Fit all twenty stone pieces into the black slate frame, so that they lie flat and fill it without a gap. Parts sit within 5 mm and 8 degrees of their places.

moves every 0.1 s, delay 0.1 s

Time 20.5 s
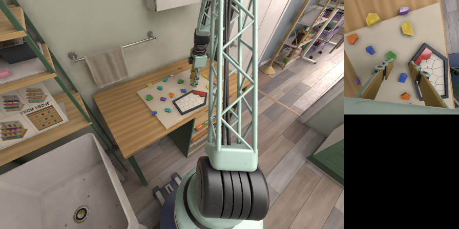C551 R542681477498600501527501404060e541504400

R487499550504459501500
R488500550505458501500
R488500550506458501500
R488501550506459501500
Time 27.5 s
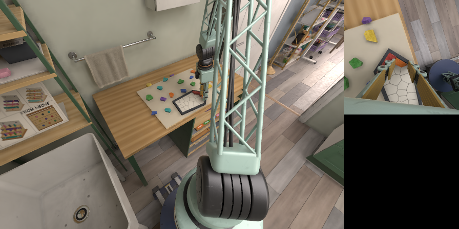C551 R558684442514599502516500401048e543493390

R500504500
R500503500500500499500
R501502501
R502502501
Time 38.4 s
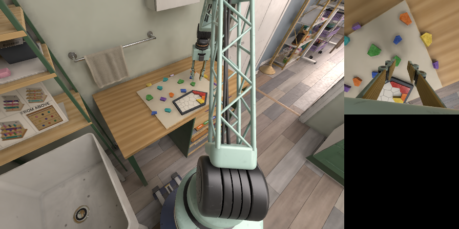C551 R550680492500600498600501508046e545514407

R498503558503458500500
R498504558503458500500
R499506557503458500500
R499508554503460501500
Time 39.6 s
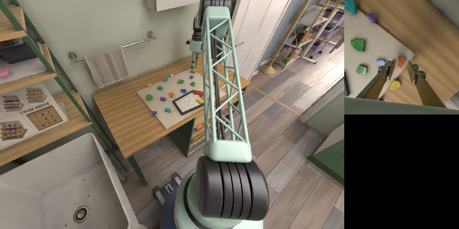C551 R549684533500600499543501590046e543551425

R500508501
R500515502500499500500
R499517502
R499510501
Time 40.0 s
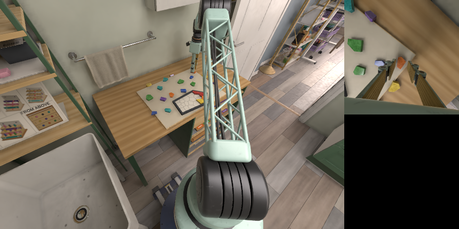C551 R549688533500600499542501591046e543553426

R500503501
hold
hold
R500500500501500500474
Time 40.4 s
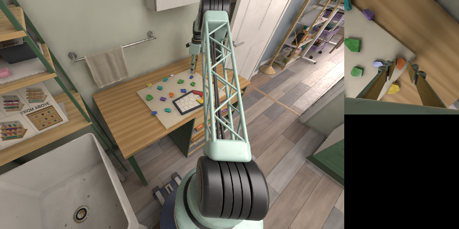C551 R549690533500600499542501591046e543555427

hold
hold
hold
hold
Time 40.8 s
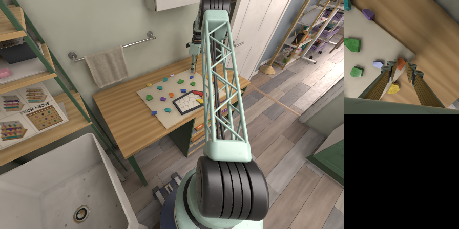C551 R549690533500600500542500591033e543555426

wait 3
R500490499
R500481497500502500500
R500477482500512500500
R501483465499524500500
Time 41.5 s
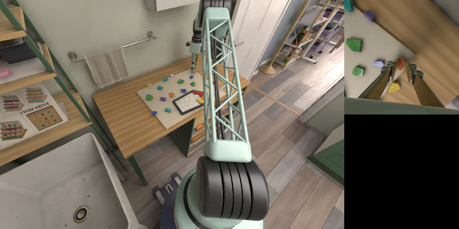C551 R549688533500600501543500590033e543551425

R501487450499534500500
R501489441498539500500
R501494437497542501500
R502496437497542501500
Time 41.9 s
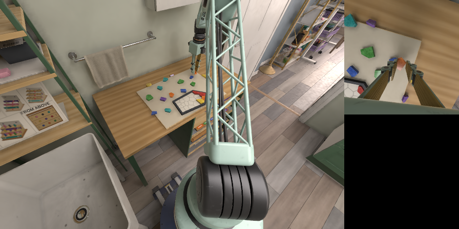C551 R549681517500600502573498568033e543528415

R502498438497543501500
R502500438496543501500
R502501438496542501500
R502501438496542500500
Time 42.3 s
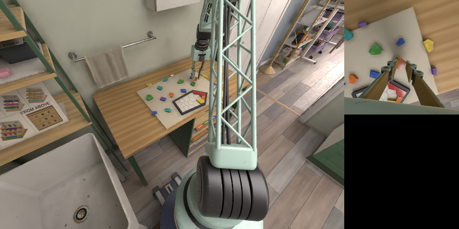C551 R550680491500600503599500513033e544510404

R502501437497543500500
R501502438497542500500
R501504443497539501500
R501504450497534501500
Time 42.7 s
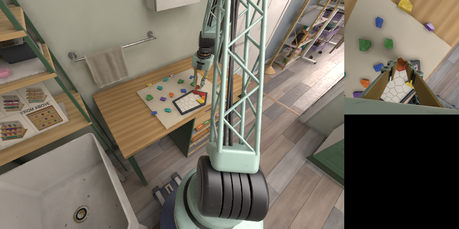C551 R551680465500600502588501453033e545498394

R501505462497526501500
R501505474497518500500
R501506488497510500500
R500507496
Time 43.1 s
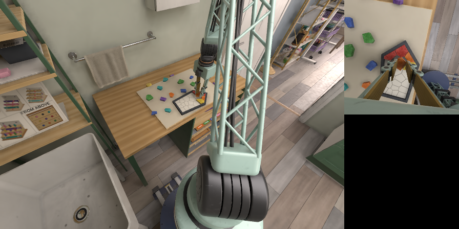C551 R551682445500600501557501418033e546493390

R500505500499500500500
hold
hold
hold
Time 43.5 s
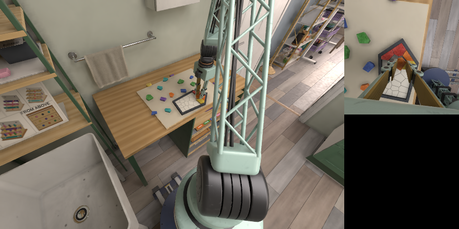C551 R551684444500600499554500416033e546494391

hold
R501501501
R501502502
R501505502
R500506501
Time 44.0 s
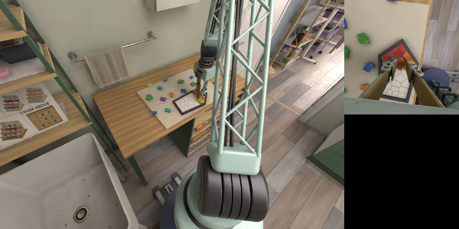C551 R551684444500600500554500416033e546494391

R501506500
R501503499
R502502499501500500500
R502502499
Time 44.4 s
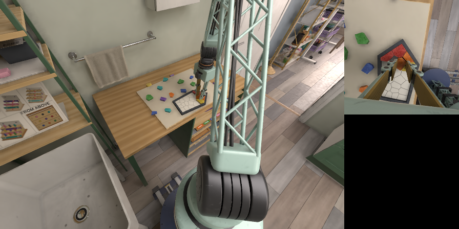C551 R551686444500600500554500416033e547496393

R502501499
hold
hold
hold
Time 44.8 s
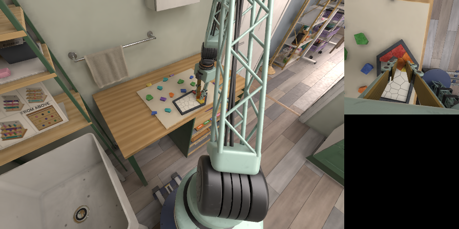C551 R552687444500600500554500416033e547496393

R500500500500500500510
R500500500500500500506
hold
hold
hold
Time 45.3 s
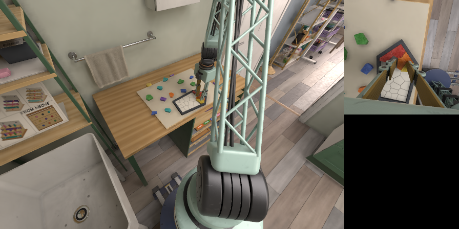C551 R552687444500600500554500416043e547496393

hold
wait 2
R500493500
R497485501500500500521
R482484503500502500500
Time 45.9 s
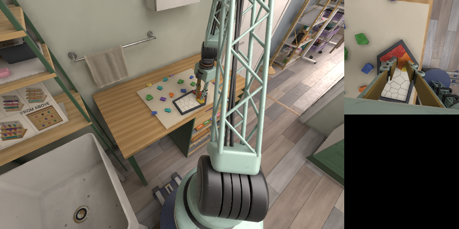C551 R552685444500600500554500416039e547495392

R463490507499504500500
R446495511499506499500
R438496513500507500500
R435498513500507500500
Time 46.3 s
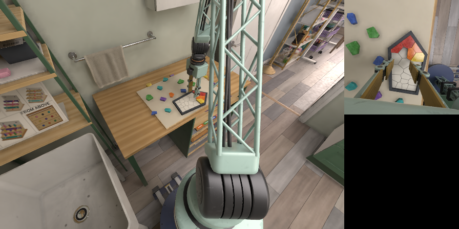C551 R535681447501600500549499413060e537493390

R435500513500507501500
R438504512500507501500
R446507510501506502500
R460509508501505502500
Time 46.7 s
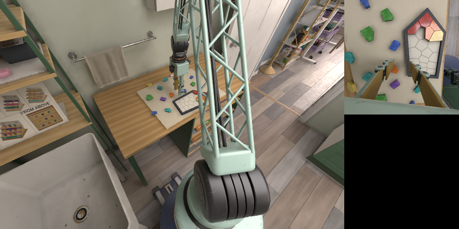C551 R509681452502600499539498408060e519495392

R473509506501503502500
R486506503
hold
hold
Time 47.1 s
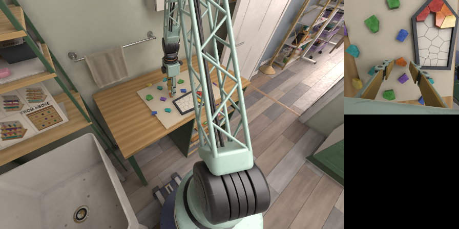C551 R499684454502600500536499407060e510499394

hold
hold
R501508499500501501500
R500515499
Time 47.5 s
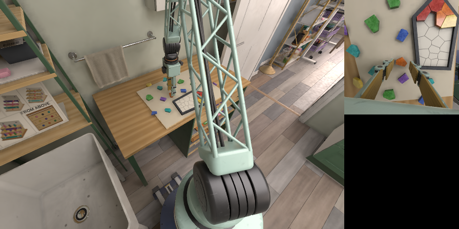C551 R499684454500600500536500407060e511499394

R500516500
R500509500
hold
R500502500
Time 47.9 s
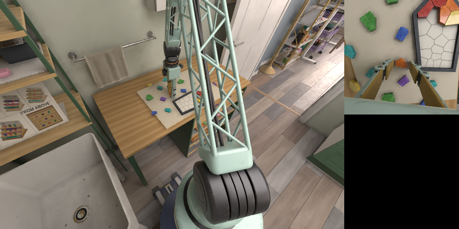C551 R499690454500600500535500406060e511503397

hold
R500500500500500500473
hold
hold
hold
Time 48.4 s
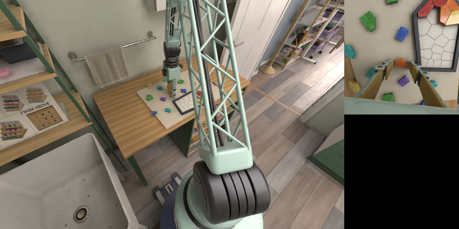C551 R499690454500600500535500406059e511503397

hold
hold
hold
hold
R500490500
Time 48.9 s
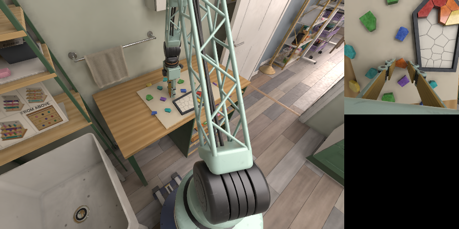C551 R499690454500600500535500406047e511503397

R502481500500498500500
R511477499500487500500
R522483499500475500500
R529489498499467500500
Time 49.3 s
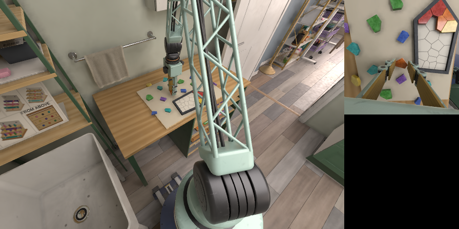C551 R501684454500600501542501409047e512498393

R531491498499464500500
R532494498500463499500
R533497498500462499500
R533499498500462499500
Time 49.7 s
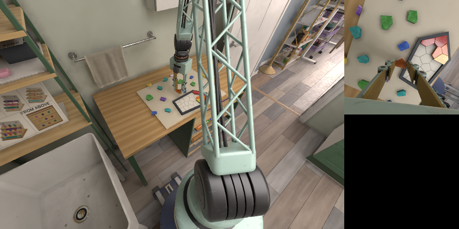C551 R514680453499600500581501441047e521495391

R533500498500463499500
R532500498500463499500
R531501498500463499500
R531502498500463499500
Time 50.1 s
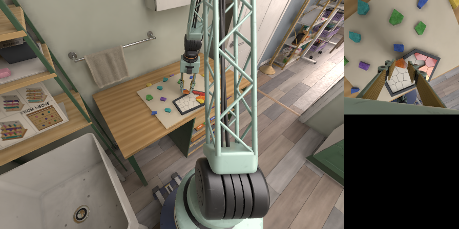C551 R528680452499600500600501492047e531494391

R531502498500464499500
R531503498501464499500
R528504498500467499500
R522505498500475499500
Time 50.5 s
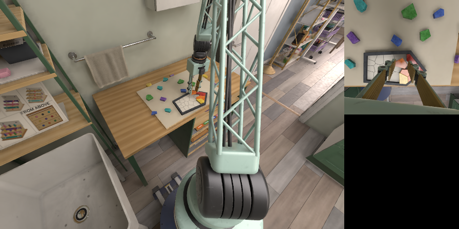C551 R542681451499600500587501550047e539494392

R514505498500484499500
R506506499
R502506500500498499500
hold
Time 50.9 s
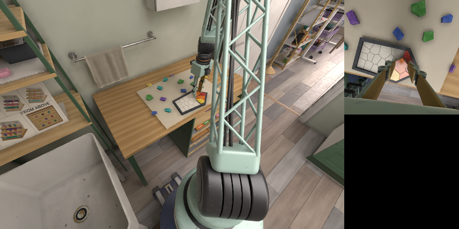C551 R547683451499600500575501566047e544495393

hold
hold
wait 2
R499501499
R499502499
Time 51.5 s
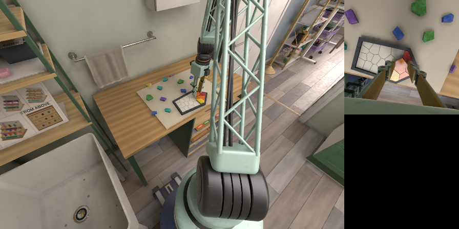C551 R547684451500600500575500566047e543496393

R499505500
R500506500
R501506500
R501503500
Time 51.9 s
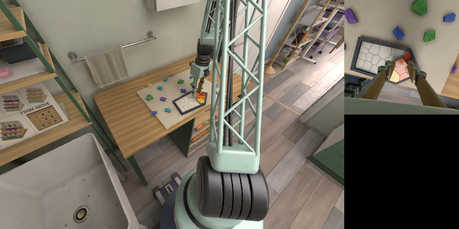C551 R547685451500600500575500566047e543497394

R502502500
R503502500
hold
hold
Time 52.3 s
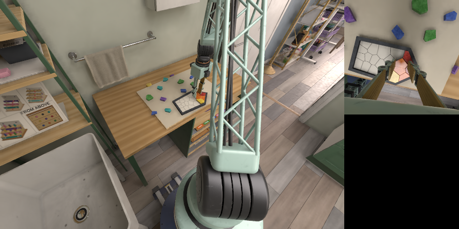C551 R548687451500600500575500566047e544498395

R500500500
hold
R500500500500500500510
R500500500500500500506
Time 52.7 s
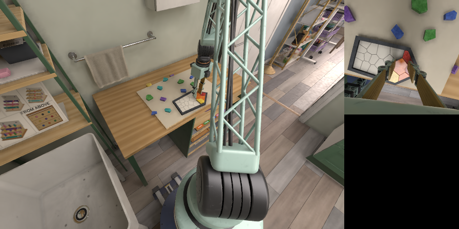C551 R548687451500600500575500566047e544498395

hold
hold
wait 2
R500492500
R498485503500500500509
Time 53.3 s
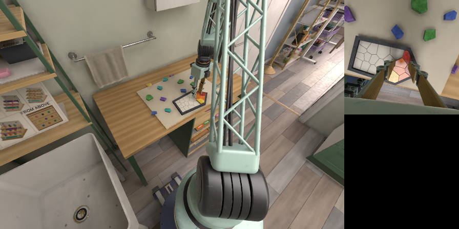C551 R548687451500600500575500566053e544498395

R490484515500497500500
R479491532500494500500
R470495545500491499500
R466496552500490499500
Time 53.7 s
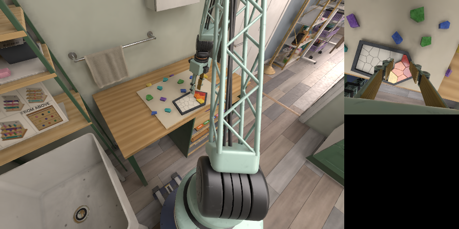C551 R544681457500600500572500569062e541497394

R464498555500489500500
R464502556501489501500
R466505551502490501500
R470508545502491501500
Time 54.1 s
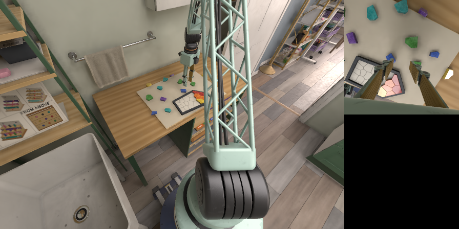C551 R529680479501600498561501580062e531507402

R477510535503493501500
R484510524503496501500
R492506512503498501500
hold
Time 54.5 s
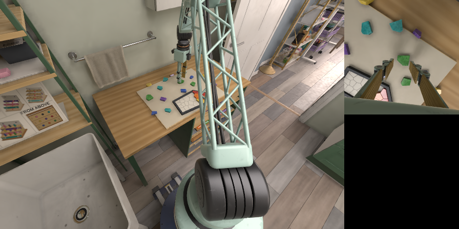C551 R519684494501600498552501585062e525519410

hold
hold
hold
R500508500
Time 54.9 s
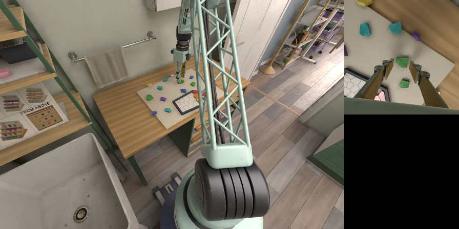C551 R519684495500600500552500586062e525519410

R500515501
R500516501
R500510500
hold
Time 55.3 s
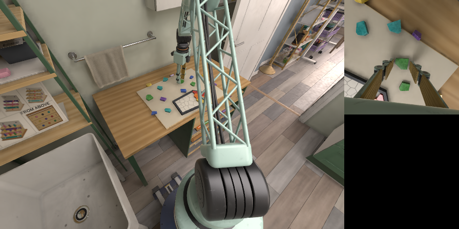C551 R519688495500600500552500586062e525522411

hold
R500500500
R500500500500500500474
hold
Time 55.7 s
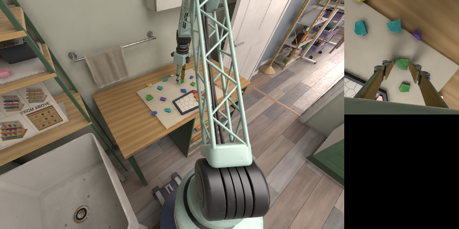C551 R519690495500600500552500586062e525522412

hold
hold
hold
hold
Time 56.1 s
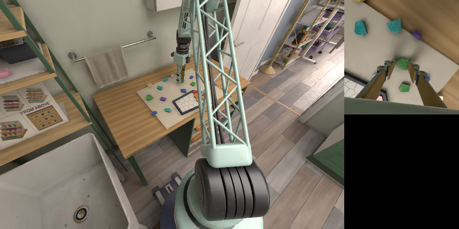C551 R519690495500600500552500586050e525522412

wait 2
R500490500
R501481498500502500500
R505477485500514500500
R511483471499527500500
R516487459500537500500
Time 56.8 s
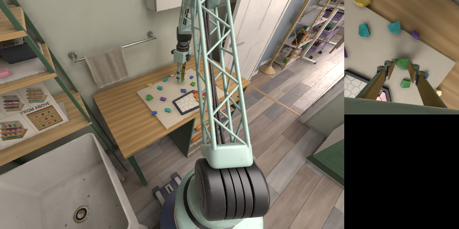C551 R520684493500600500558500581050e525517409

R519490454499542500500
R520495452498544500500
R520497452497544500500
R519499452497544500500
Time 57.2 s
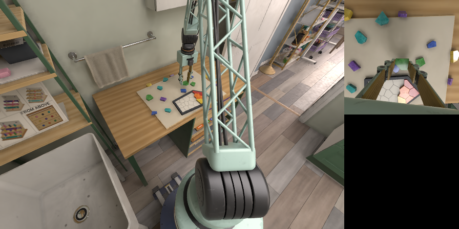C551 R527680475500600502594499535050e530503399

R519500453497544500500
R519501453498544500500
R519501452498544500500
R519502453498544500500
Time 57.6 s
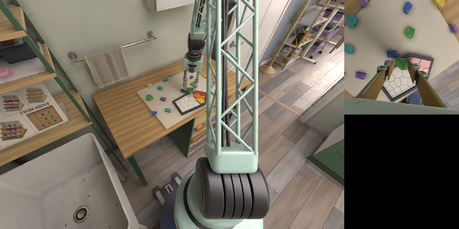C551 R535680455500600502596501472050e535495392

R519504455498542500500
R516505460497537500500
R512505470498528500500
R508505481498518500500
